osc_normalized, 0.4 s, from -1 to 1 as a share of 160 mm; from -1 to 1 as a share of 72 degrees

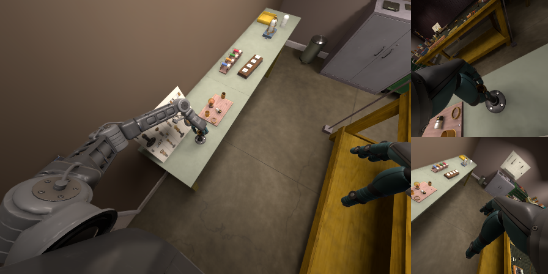R 420 -185 1466, 0 0 -100, 100 0 0, 96, tips 15 -12 123, 21 106 124, 4 106 125, -13 107 122. L 510 289 977, 0 -1 -100, -16 99 -1, 27, tips 24 -27 124, 23 -67 125, 5 -69 125, -10 -43 56. Base. Camera 209 35 1747, 35 24 -91, 57 -82 0

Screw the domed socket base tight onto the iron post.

[0.000, 0.000, 0.000, 0.000, 0.000, 0.000, -1.00, 0.000, 0.000, 0.000, 0.000, 0.000, 0.000, 0.000, 0.000, 0.000, 0.000, 0.000, 0.000, 0.003, 0.001, -0.003, 0.002, -0.002, 0.022, 0.72, 0.087, 0.192, 0.084, 0.010, -0.090, 0.028, -0.002, -0.095, 0.036, 0.000, 0.000, 0.000, 0.000, 0.000, 0.000]
